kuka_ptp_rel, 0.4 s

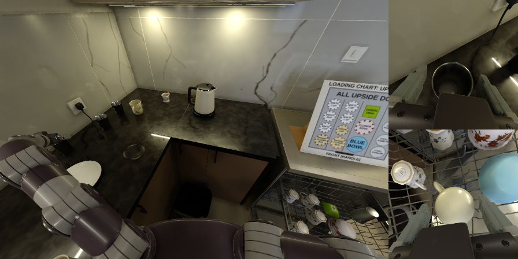R joints 104 67 16 61 -146 -50 70, 38 -664 657, 45 2 -89, -29 -94 -17, 90. L joints 58 56 -2 59 -131 -28 117, 493 742 950, 67 40 -63, 52 -85 0, 94. Torso joints 586. Base. Head 0 43. Camera 23 0 1467, 73 0 -68, 0 -100 0

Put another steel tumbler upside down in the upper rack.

R: PTP_REL {A1 1.31, A2 -4.07, A3 -0.60, A4 2.31, A5 -1.53, A6 -2.39, A7 0.78}
L: PTP_REL {A1 -0.89, A2 7.25, A3 -2.66, A4 -7.84, A5 -5.33, A6 -1.67, A7 6.74}
L: GRIP(60.1)
